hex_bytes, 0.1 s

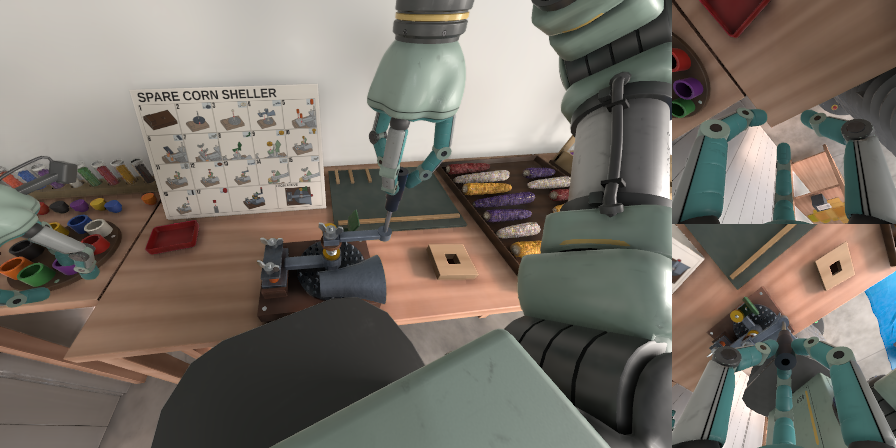R 83 182 253, 2 100 -1, 51 -2 -86, 17, tips 0 -16 146, 16 9 146, -13 8 146. L -386 281 164, -1 100 1, 99 1 11, 45, tips 0 30 146, 27 -15 147, -26 -16 146. Base. Head -22 47. Camera 429, 0 73 68, 100 0 0

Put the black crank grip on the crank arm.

8007FC883800800800FD1800800800800800800800800800800800800800800800AEE800800800800800800800800800800800800800800
